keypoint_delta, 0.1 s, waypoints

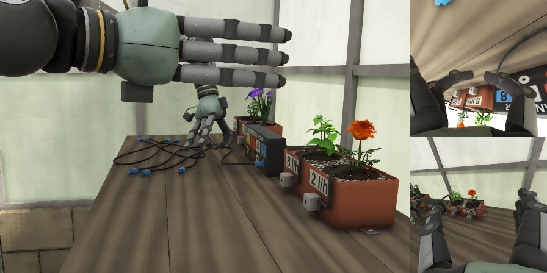R 32 -16 428, 86 7 50, 50 5 -87, 126, tips 0 -75 145, 23 74 147, 0 74 147, -23 74 147. L 39 210 918, 20 92 -35, 64 15 75, 15, tips 0 17 129, 23 -103 129, 0 -15 131, -23 -101 131. Base. Camera 1099, 0 19 98, 100 0 0

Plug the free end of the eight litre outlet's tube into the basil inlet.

R500500500 L471505525491490461465490479t500500500i500500500m500500500r500498497 B500500500
